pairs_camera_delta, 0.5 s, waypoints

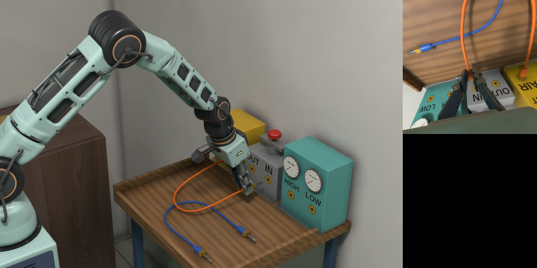R 114 137 1698, 31 71 63, -57 -39 72, 15. Base. Camera 999, 0 -88 -48

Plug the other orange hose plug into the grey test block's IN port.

position x=+7 y=-3 z=+5 rotation rx=+0.2 ry=-0.4 rz=-0.3 grip=-14 | base forward=+0 left=+0 turn_left=+0.0
